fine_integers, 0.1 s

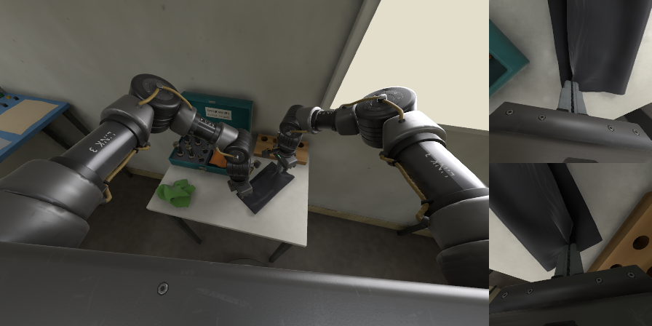R 573 -115 21, -1 2 -100, 85 52 0, 2. L 442 48 17, 0 -2 -100, -85 -53 0, 2. Base. Head 5 55. Camera 122 6 694, 57 5 -82, 9 -100 0
57253,-11513,2120,-15266,-27233,-199,202,44223,4815,1693,27380,-15165,174,168,0,0,0,856,9594

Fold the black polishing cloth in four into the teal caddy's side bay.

57658,-11180,1989,-15274,-27230,-192,0,44246,4888,1574,27383,-15176,151,107,-1,0,-2,869,9594
